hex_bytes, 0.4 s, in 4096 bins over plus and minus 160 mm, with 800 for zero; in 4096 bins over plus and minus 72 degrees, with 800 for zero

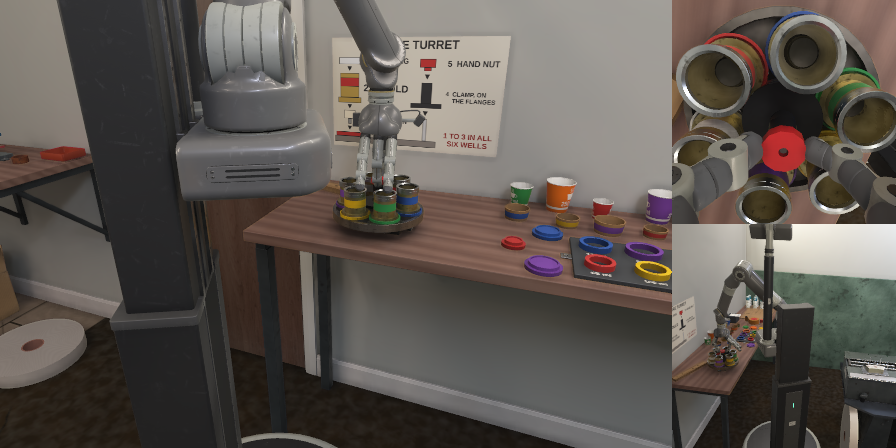R 100 329 1086, -1 100 -1, -18 -1 -98, 29, tips 0 -28 175, 30 122 159, 0 25 177, -30 126 155. Base. Camera 458, -1 39 92, 100 1 0

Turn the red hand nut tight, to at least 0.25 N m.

8088028008077EDD11E7F800800800800800800800800800800800800800800800
